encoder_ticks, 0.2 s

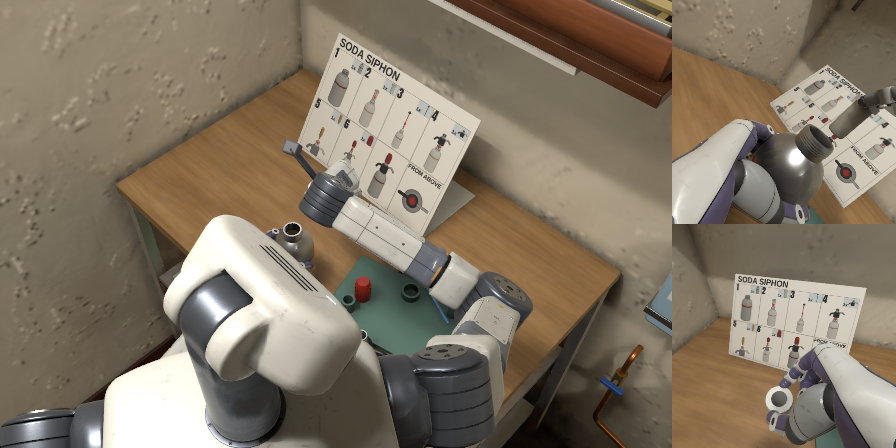R joints 45 31 -49 105 9 -88 112, 650 -158 237, 48 35 -80, 59 -80 1, 17, tips 15 24 124, 15 68 125, 7 44 63, -10 41 57, -22 41 51. L joints 22 7 -45 75 -3 -9 104, 605 -106 105, 25 -93 -26, -97 -26 -1, 71, tips 15 -4 125, 21 -90 125, 4 -91 125, -13 -93 122, -27 -91 109. Torso joints 809. Base. Camera -269 -41 1240, 63 -10 -77, -17 -99 -1
2559,2397,1489,3242,2149,1049,3325,17,15,24,124,15,68,125,7,44,63,-10,41,57,-22,41,51,2293,2130,1536,2906,2015,1945,3231,71,15,-4,125,21,-90,125,4,-91,125,-13,-93,122,-27,-91,109,809,0,0,2048

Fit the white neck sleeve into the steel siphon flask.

2576,2359,1473,3305,2137,952,3341,2,17,43,120,17,50,120,7,44,63,-11,42,57,-21,41,51,2294,2130,1535,2905,2017,1944,3232,56,15,-26,124,21,-81,126,4,-86,125,-13,-88,122,-27,-90,110,810,0,0,2048
